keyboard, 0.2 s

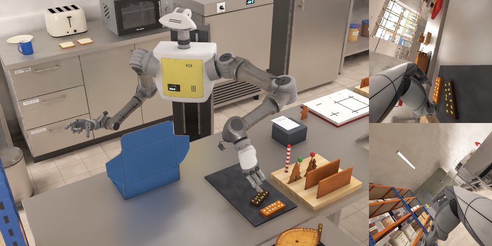R -638 1133 1906, -8 -3 -100, -94 -34 8, 74, tips 9 -10 133, 17 112 134, 7 48 80, -11 44 71. L 240 974 1199, 51 86 -10, 7 8 99, 29, tips 13 -19 134, 17 -83 136, 6 -47 80, -11 -43 71. Base. Camera 1897, -2 50 86, 100 4 0

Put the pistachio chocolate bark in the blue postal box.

L> d1 w2 e8
